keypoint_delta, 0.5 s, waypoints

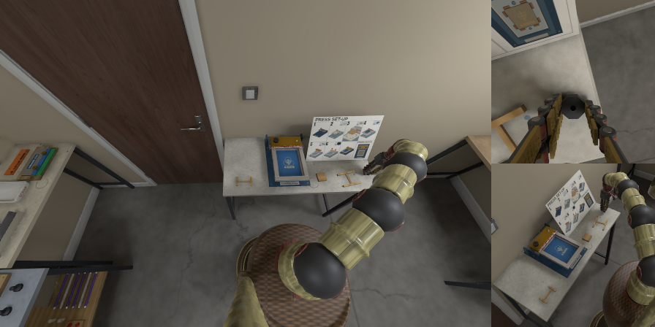R 786 1015 502, 0 100 0, 98 1 -20, 34. Base. Camera 1896, 0 87 48, 100 0 0

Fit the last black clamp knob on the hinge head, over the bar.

R484454493535501490469500508 B500500500
